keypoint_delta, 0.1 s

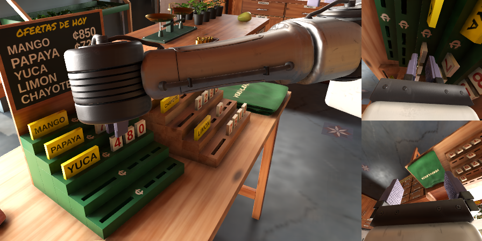R 462 144 1053, 0 100 0, -78 0 -62, 94. L -164 414 687, 0 100 2, -80 -1 60, 22. Camera 573, 0 49 87, 100 -1 0

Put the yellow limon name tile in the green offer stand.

R500500500501500500501500500 L536477518500500500501500502
